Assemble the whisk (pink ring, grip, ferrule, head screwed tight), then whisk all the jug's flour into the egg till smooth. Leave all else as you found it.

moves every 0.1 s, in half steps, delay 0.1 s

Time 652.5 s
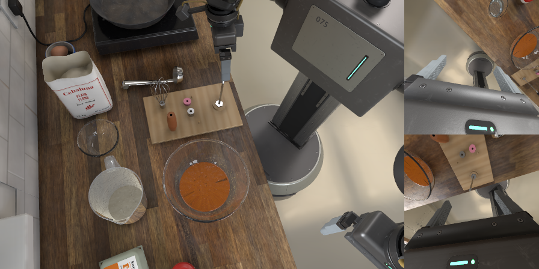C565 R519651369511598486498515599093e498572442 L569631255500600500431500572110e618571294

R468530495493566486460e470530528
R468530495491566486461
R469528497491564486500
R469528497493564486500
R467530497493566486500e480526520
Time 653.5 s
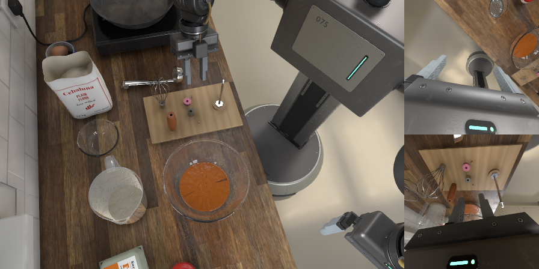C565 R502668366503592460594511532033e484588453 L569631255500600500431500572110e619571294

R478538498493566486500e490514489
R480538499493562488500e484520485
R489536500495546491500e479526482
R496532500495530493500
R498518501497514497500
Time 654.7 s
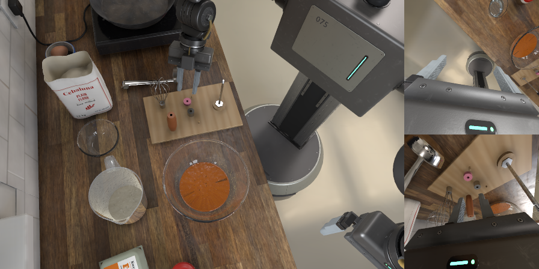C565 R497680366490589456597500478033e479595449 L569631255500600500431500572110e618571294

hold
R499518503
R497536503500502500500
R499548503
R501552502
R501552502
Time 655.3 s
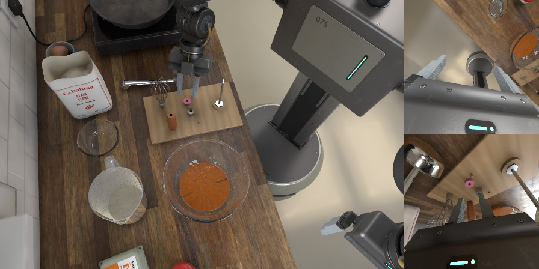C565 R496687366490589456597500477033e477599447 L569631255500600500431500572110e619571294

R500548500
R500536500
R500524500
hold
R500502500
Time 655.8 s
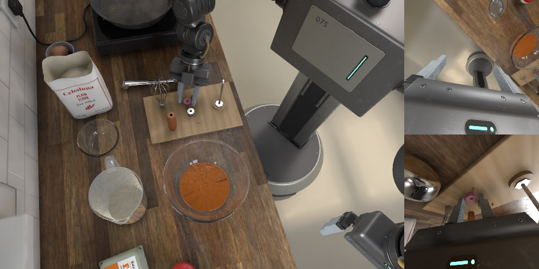C565 R496697366490589456597500477033e473607443 L569631255500600500431500572110e619571294

hold
R501500502500500500467
hold
R500500500
hold
hold
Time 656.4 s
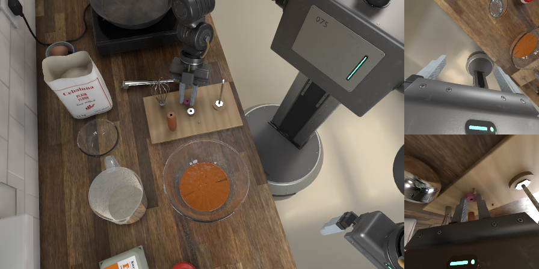C565 R496697367489589456597500477023e473607443 L569631255500600500431500572110e618571294

hold
R500484500e511480500
R499468496500506500500e515466499
R496450484502524499500e526446473
R493440469501544497500e542428442
R490440450501558497500
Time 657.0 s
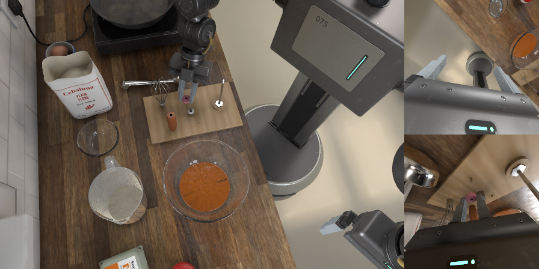C565 R496690364485589458594499466023e476601441 L568631255500600500431500572110e619571294

R490444440501562497500
R495444440501562497500
R503440444501564497500
R515434454501564497500
R526432467501564497500e585444435
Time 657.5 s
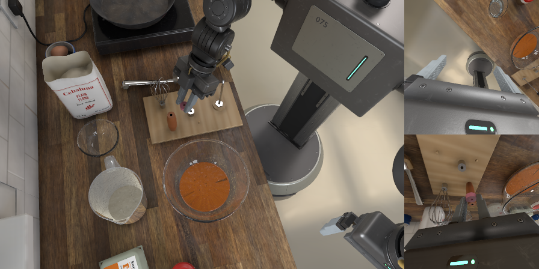C565 R495674349467591473560498420023e492582418 L569631255500600500431500572110e618571294

R537430484501562497500e584448452
R544430503501562497500e577454467
R545440530501564497500e565460486
R544452554501564497500e555464503
R542464572502564495500e554460520
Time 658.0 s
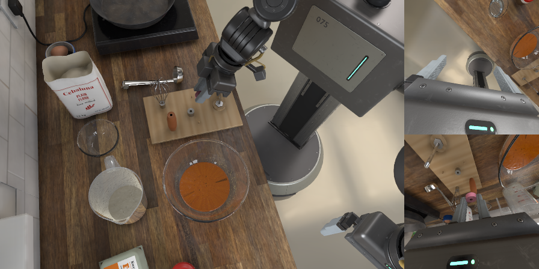C565 R505656350460591496505498400023e512569407 L569631255500600500431500572110e618571294

R540480579502562495500e541468525
R537506576503560497500e514488514
R531528565503558497500e489506500
R517540541503546497500
R507540519501532497500
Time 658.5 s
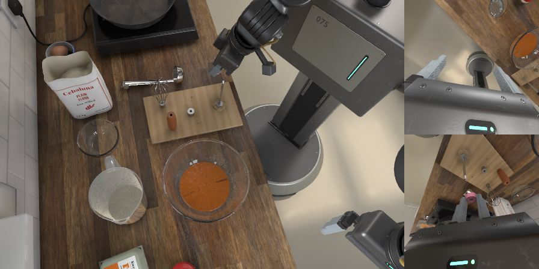C565 R515656369466592518452499412023e520564410 L569631255500600500431500572110e618571294

R502530506
R501520504499504498500
hold
hold
hold
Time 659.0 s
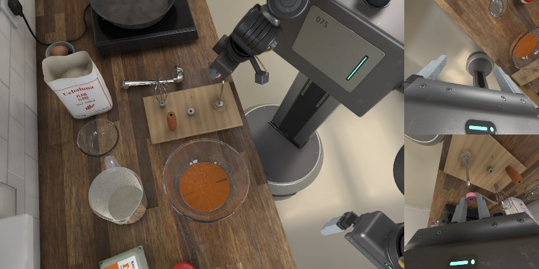C565 R515662370469593521443500418023e516567407 L569631255500600500431500572110e618571294

hold
hold
R500500500
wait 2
R502500499
R505500496
R509500495
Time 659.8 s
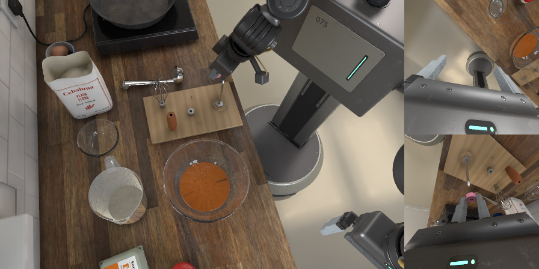C565 R515662370469593521444500417023e516567407 L569631255500600500431500572110e618571294

R511500494
R508500493
R508500493
R509500495
R509498495
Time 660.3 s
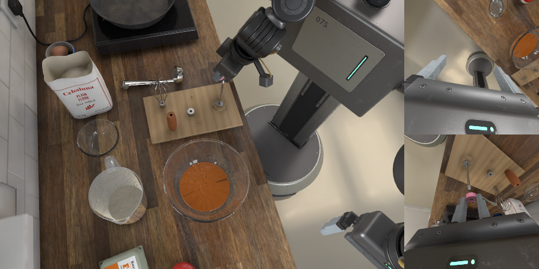C565 R518662368469593521444500417023e517567405 L569631255500600500431500572110e618571294

R509498495
R509500495
R507502495
R505502496
R504506499
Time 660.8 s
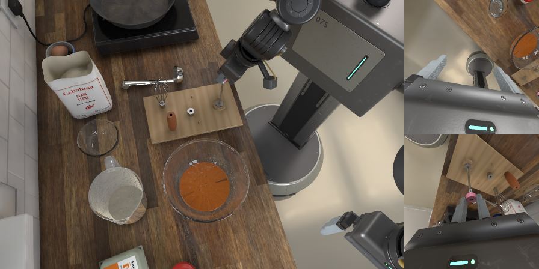C565 R520662367469593521444500417023e518567403 L569631255500600500431500572110e618571294

R502508499
R500510500
R498510501
R499510503
R497510503
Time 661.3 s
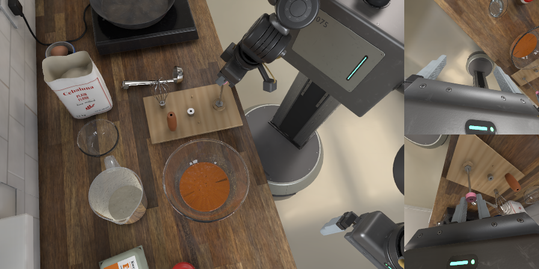C565 R520664366469593521444500417023e518568402 L569631255500600500431500572110e618571294

R497510503
R498510501
R500510500
hold
hold
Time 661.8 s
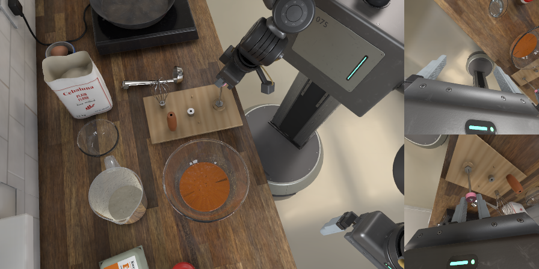C565 R520667367469593521444500417023e516570401 L569631255500600500431500572110e618571294

R500500500501500502500
R502504499504500505500
R504510499506500511500e527500471
R503520497506500511500e528506462
R503530497505500509500
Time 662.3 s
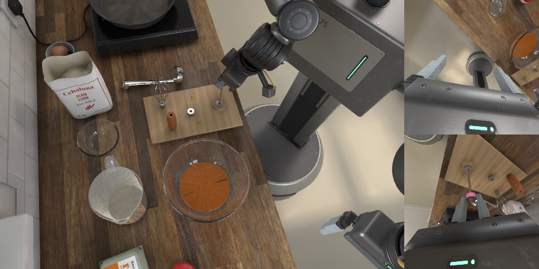C565 R520669367465590524444500417023e519570397 L569631255500600500431500572110e618571294

R502538499
R501544502
R501546502500500500500
R500546500
R500546500
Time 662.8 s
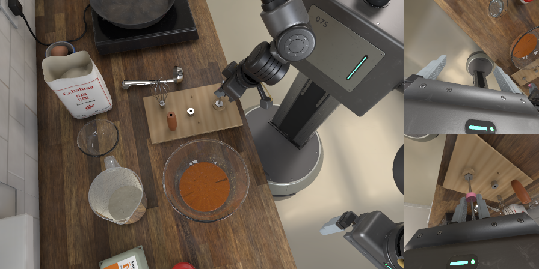C565 R520680366462589526443500418023e519576388 L569631255500600500431500572110e619571294

R502546499
R500546500
R500544500e497528474
R500534500
R500522500500500500510
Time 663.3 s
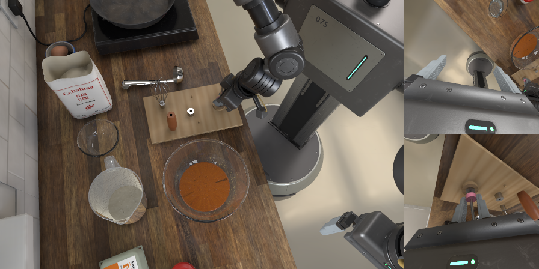C565 R520692366462589526444500417023e517585380 L569631255500600500431500572110e619571294

R501512502
hold
hold
hold
hold
R510476492
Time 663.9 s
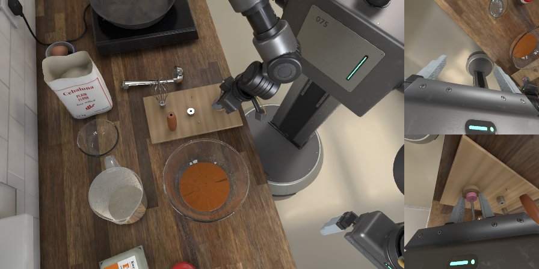C565 R520694366462589526443500418033e516587378 L569631255500600500431500572110e619571294

R519450482
R519430470
R509424456499498498507
R481434443499496496500e524466523
R447448438497496497500
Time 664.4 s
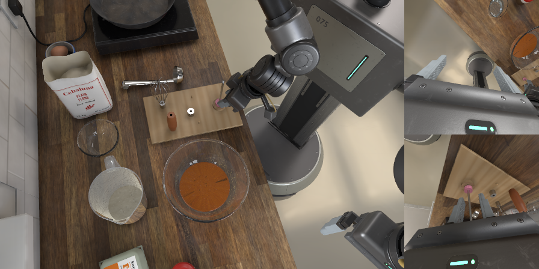C565 R524681360463589525444500417033e522579382 L569631255500600500431500572110e619571294

R418458451497498497500
R403466470497498499500
R397478481497496499500
R396490485497496499500
R401504487499498498500e468516506
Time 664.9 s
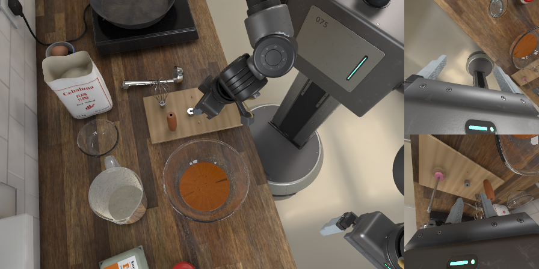C565 R506671349465591523446500416040e519577388 L569631255500600500431500572110e619571294

R416518491500498500500e471522498
R445530495e476522494
R473532497
R493520498
hold
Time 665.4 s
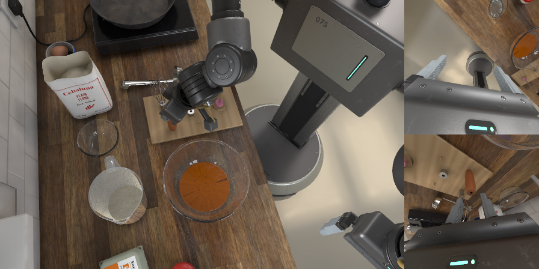C565 R485675347465591522448501415040e512582387 L568631255500600500431500572110e619571294

R503500501
hold
hold
hold
hold
R500500500
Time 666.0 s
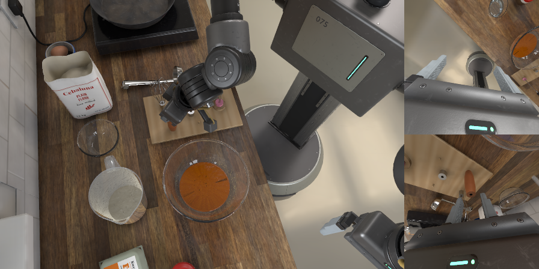C565 R485676347465591522448500415040e512582387 L569631255500600500431500572110e619571294

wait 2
R500522500
R501546497
R501560497499500498500
R499560498e465546487
R501548502e469540492
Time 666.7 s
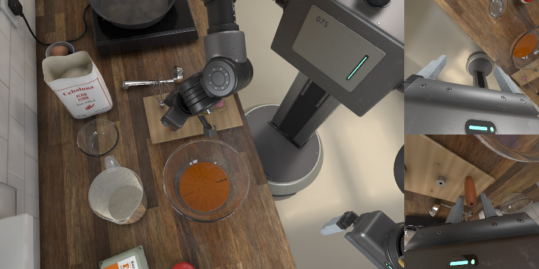C565 R485684346465591521448500415040e509587384 L569631255500600500431500572110e619571294

R501532502
R501514502
hold
hold
R500500500500500500460
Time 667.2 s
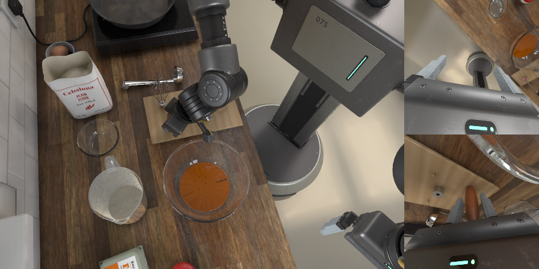C565 R485691346466591521448500415040e504593383 L569631255500600500431500572110e618571294

hold
hold
hold
hold
hold
R500476500
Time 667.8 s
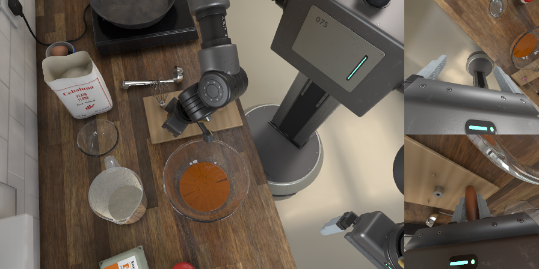C565 R485691346466591521448500415025e504593383 L569631255500600500431500572110e618571294

R500452500
R508438504
R521434509499500498500
R540426517499500496500
R557420526497500497500
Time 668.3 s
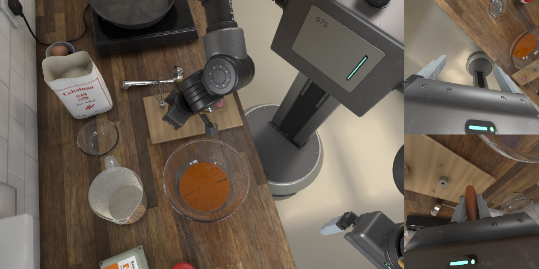C565 R486681347466592521448500415025e507586387 L569631255500600500431500572110e618571294

R566420533497500497500e535436549
R571424537498500494500e551430551
R577432540500500494500e550436554
R581442540498500494500e538450552
R583454540498502494500e527462550
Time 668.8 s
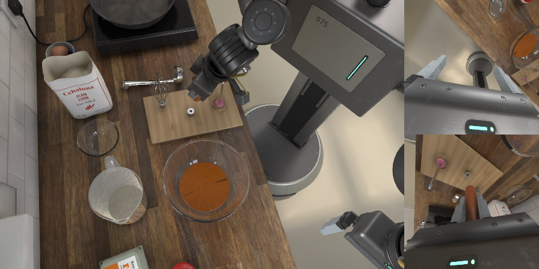C565 R504659355469593518448500414025e517569400 L569631255500600500431500572110e618571294

R579470539498502494500e521474539
R563492532e510486522
R544510520e500496506
R521518509501500497500e494504496
R507518502
